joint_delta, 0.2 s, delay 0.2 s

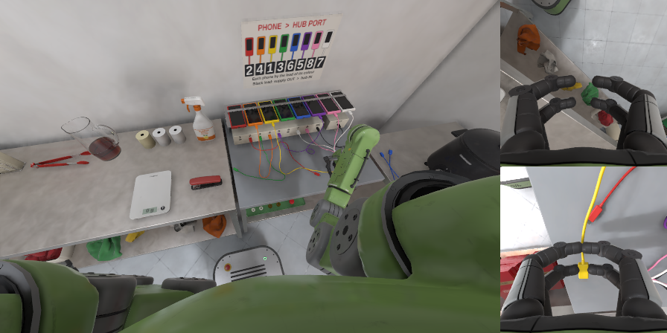R joints 41 5 28 81 117 151 82, 407 -481 47, 1 -1 -100, 100 -9 1, 0, tips 19 -7 131, 18 4 130, -18 13 130, -18 -14 130. L joints 75 -31 86 57 123 144 3, 175 554 104, 0 0 -100, -71 71 0, 21, tips 18 18 131, 18 -18 130, -18 -19 130, -18 19 131. Torso joints 706. Base. Camera 99 -15 739, 52 -11 -85, -20 -98 0

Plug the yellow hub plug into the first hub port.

R376391685458378635327500t500524479i500467467m500467471r500534471 L500500500500500500500499t500499499i500500500m500500500r500500500 B500500500
